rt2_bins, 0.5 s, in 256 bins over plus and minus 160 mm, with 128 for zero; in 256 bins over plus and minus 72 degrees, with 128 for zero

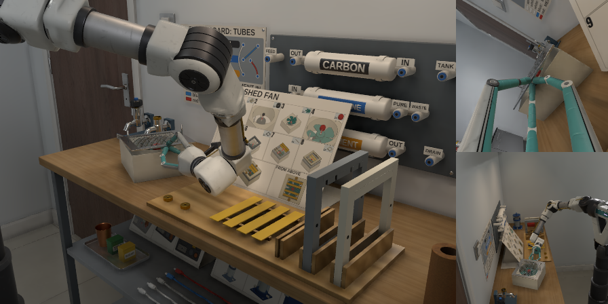R 475 -268 101, 58 82 -1, -3 0 -100, 4, tips 0 -9 198, 7 5 199, -7 5 199. Base. Camera -600 -951 513, 86 39 -32, 41 -91 -1

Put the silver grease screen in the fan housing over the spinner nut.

0 122 120 126 128 128 128 242 128 126 129 131 129 128 126 130 128 128 128 128
